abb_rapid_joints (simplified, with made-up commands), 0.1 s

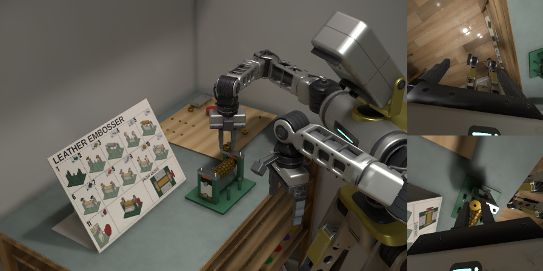R joints 83 81 -75 128 94 -97 153, 326 -320 135, 0 0 -100, -96 28 0, 24. L joints 122 45 -96 111 -63 97 -113, 369 165 263, 0 0 -100, 0 -100 0, 110. Torso joints 415. Base. Camera 862 1045 1045, -27 -81 -51, -95 32 -1
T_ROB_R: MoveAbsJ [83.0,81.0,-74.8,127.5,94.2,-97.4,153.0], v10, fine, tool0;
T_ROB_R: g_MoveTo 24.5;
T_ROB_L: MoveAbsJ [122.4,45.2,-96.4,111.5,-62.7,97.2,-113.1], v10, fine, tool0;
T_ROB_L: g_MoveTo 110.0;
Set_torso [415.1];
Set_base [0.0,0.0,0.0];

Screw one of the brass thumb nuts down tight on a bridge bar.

T_ROB_R: MoveAbsJ [82.4,81.0,-74.4,127.5,94.0,-97.3,164.0], v30, fine, tool0;
T_ROB_R: g_MoveTo 0.0;
Set_base [-0.1,0.0,0.0];
